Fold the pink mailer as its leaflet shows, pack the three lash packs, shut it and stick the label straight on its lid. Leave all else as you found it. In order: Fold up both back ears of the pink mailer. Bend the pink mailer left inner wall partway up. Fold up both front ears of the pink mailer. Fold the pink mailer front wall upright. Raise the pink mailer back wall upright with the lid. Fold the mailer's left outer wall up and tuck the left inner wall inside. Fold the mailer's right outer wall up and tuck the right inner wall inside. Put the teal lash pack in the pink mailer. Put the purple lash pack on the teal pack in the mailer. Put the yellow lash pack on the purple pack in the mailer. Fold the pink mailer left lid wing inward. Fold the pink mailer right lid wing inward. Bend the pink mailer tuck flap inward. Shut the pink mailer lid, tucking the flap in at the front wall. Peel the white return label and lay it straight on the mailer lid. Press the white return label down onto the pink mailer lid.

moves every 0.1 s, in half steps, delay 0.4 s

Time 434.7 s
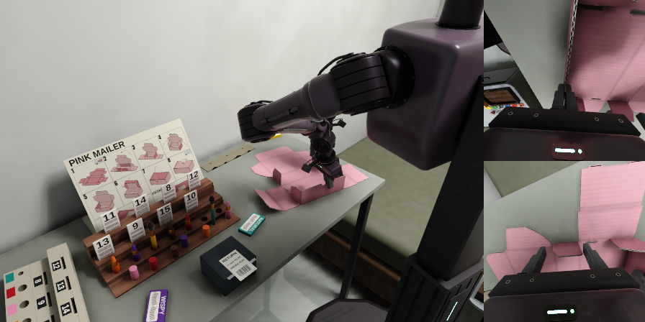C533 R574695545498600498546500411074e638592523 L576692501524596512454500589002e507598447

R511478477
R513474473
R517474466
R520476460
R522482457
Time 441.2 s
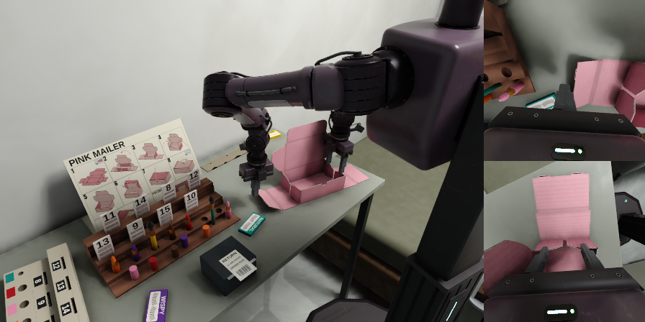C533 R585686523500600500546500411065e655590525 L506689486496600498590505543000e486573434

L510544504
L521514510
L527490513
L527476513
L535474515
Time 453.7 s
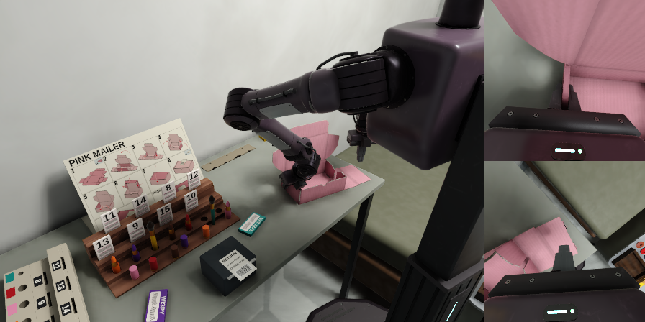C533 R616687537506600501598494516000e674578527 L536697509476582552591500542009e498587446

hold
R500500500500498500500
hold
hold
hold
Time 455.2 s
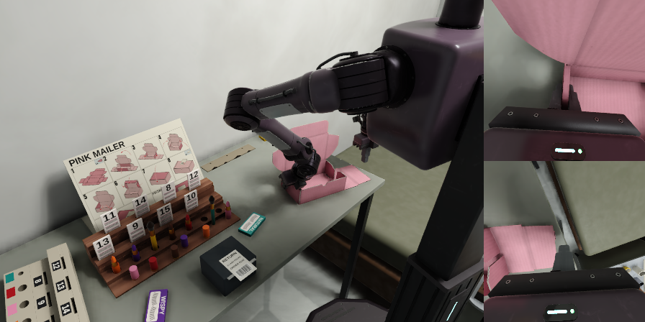C533 R621691541505600502590495543000e676577527 L536697509476582552591500542009e498587445

R493512493
R487504493
R482502490499500501500
R479502487
R484500490
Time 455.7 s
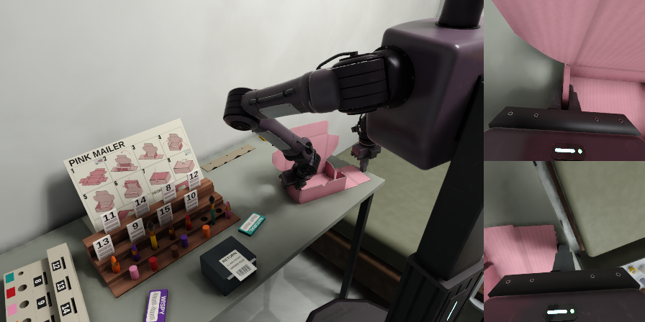C533 R620701539506600503591494540000e672583526 L536697509476582552591500542009e498587446

R486496492
R486488492
R484476490
R480464489
R476458487
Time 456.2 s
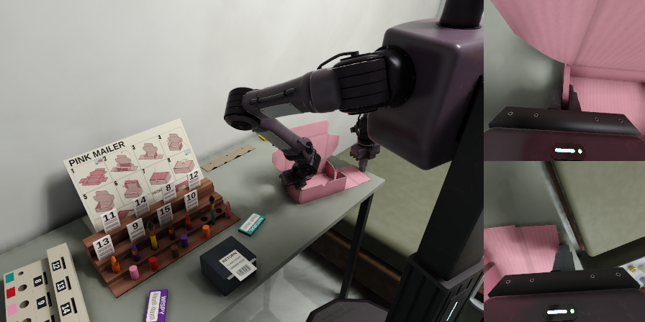C533 R619701538507600503591493540000e671584526 L537697509476582551591500542009e498587446

R469456483
R469462483
R497490497
R528522511
R531546511e506512494
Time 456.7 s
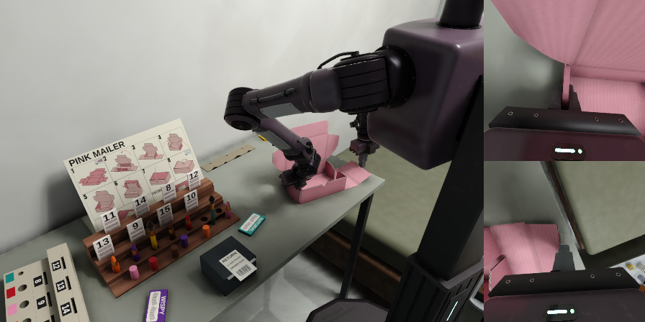C533 R617693537507600503591493540000e672580527 L537697509476582551591500542009e498587445

R511554503e486520497
R496534496e482516499
R489502494
R483476492
R473460485
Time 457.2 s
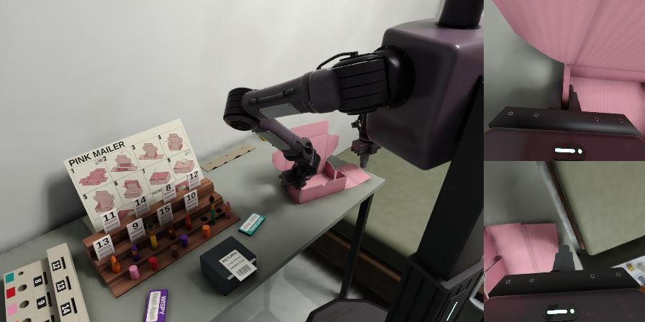C533 R620699538505600502591494540000e672582527 L536697509476582552591500542009e498587445

R457460478
R443468472500500503510
R438484469499500504509
R436496471500500506516
R453498482506498511500
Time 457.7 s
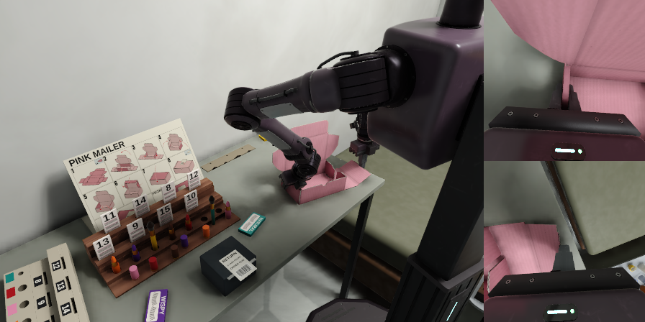C533 R617695537506600503591493540000e672581527 L536697509476582551591501542009e498587446

R480478500513500518514
R490466504518500518500
R484462501520500514515
R477464500523500511500
R472468500523500511508
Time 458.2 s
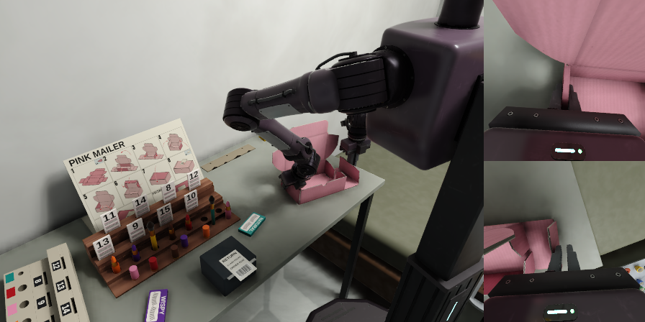C533 R605690533499600507591498540017e669581528 L536697509476582551590500543009e498588445

R467472496521500510500
R466474495521500510510
R462482490521500510500e476504504
R459490487521500510508
R455496489521500510500
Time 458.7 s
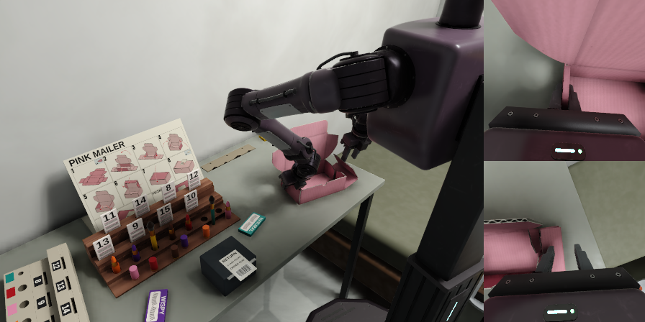C533 R599681533488596527591500540039e673579527 L536697509476582551590500543009e498588445

R455504489521500510505
R459512490523500508500
R462520490521500510491
R460528486513500507500
R462534485504500501482
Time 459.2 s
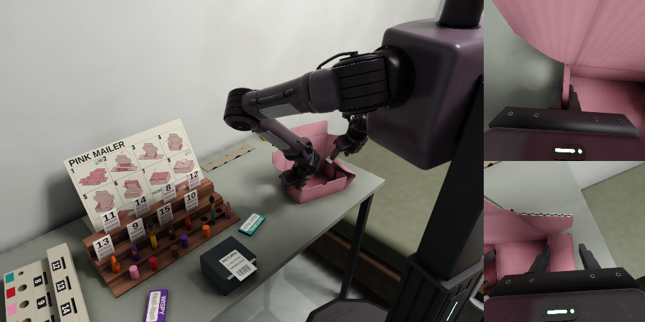C533 R589678531481588544591500540062e668581528 L536697509476582551590500543009e498587445

R477536489
R496532496500500500472
R506540500
R507550501494498503463
R508554500
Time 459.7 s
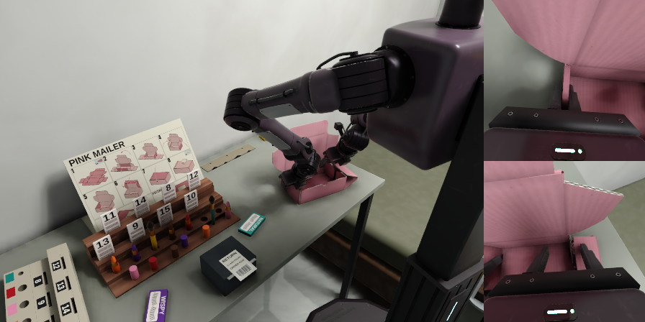C533 R579685528477581555592499540063e656587527 L536697509476582551590500543009e498587445

R497502503500500500505 L499502504500500500500 B500500500
hold
hold
L497502503
hold
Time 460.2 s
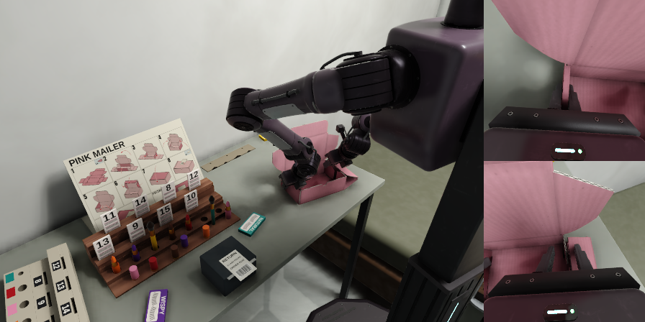C533 R583686529481578560592493538030e655589526 L536697509475582551590501543009e498587446

hold
R501500499
hold
hold
R504476499494498506493
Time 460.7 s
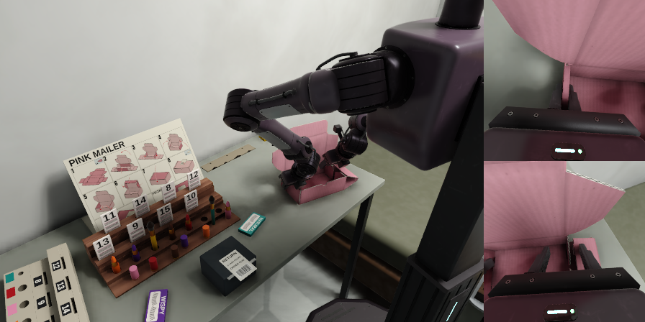C533 R580686529480578559592494539058e654589526 L536697509476583551590500543009e498588445

R510452499490498510500
R516444501489498511500
R520450503490498513500
R526460508489498517500
R534472511489498523500
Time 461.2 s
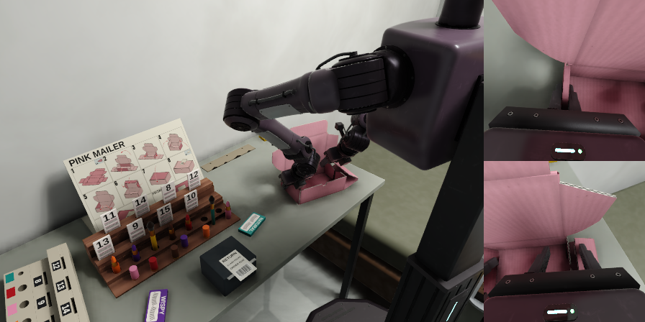C533 R581681529477580556592499540058e659585527 L536697509476583550591500542009e498587445

R543480514487500527500e589456484
R548486517487500527500e603482464
R547488518487500527500e603494453
R543488517490500524500e582496454
R528492511494500517500e552498467
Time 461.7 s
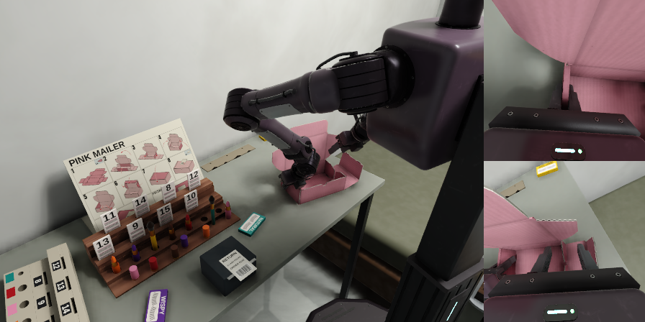C533 R588672531463580547590517540051e673574529 L536697509477583550591500542009e498587445

R513496504e524504481
R501498501500500503500
hold
hold
hold
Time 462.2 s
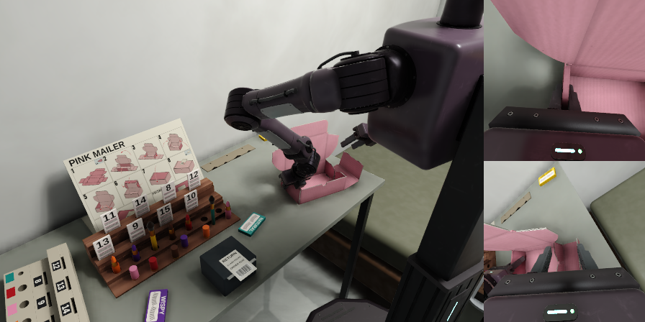C533 R599669535448575540584539538051e698571517 L536697509476583550591500542009e498587445

R517512503487496507500
R534524508476490516500
R544530512472488520500
R541530510470488521500
R533532507472486520500
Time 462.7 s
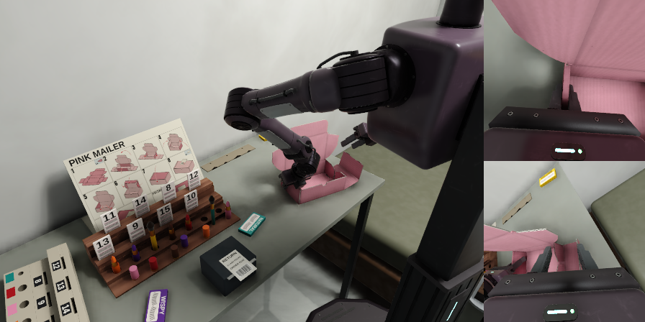C533 R600670535445575537583542537051e699571516 L536697509477583550591500542009e498587446

R524536504473486521500
R513544501473486521500
R503550497475484520500
R496552496475482520500
R490550493476484519500
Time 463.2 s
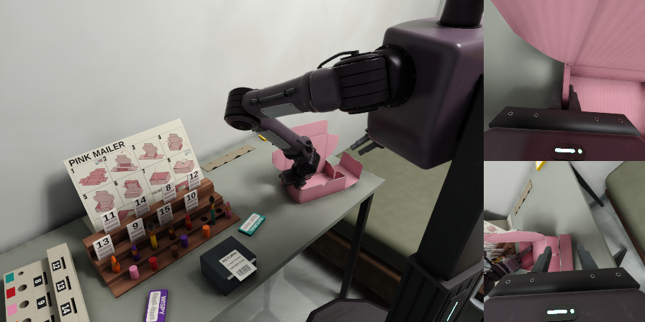C533 R610679539428569510568566532051e703571513 L536697509476583550591500542009e498587445

R482538487485490513500
R473522485493494507500
R469508483497498503500
R463502483
R460500480
